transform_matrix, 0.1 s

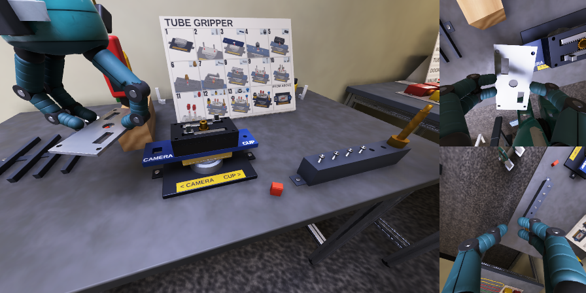R 331 -330 275, 0 -1 -100, 72 69 -1, 16, tips 0 -17 145, 12 16 147, -12 16 146. L 376 156 129, 0 0 -100, -10 -99 0, 49, tips 0 35 132, 12 -32 131, -12 -32 131. Base. Head 0 38. Camera 194 0 233, 79 0 -61, 0 -100 0
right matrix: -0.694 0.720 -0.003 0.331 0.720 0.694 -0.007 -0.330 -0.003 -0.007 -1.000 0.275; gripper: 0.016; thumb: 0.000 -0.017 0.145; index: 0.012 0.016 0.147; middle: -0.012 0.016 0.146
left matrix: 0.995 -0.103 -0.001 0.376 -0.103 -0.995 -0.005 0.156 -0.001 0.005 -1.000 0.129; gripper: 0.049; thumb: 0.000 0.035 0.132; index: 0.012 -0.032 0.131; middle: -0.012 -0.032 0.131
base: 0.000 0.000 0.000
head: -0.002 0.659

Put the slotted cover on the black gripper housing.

right matrix: -0.694 0.720 -0.004 0.332 0.720 0.694 -0.007 -0.331 -0.002 -0.007 -1.000 0.274; gripper: 0.017
left matrix: 0.917 -0.400 -0.007 0.391 -0.400 -0.917 -0.009 0.124 -0.003 0.011 -1.000 0.140; gripper: 0.034; thumb: 0.000 0.022 0.127; index: 0.012 -0.022 0.128; middle: -0.012 -0.024 0.129
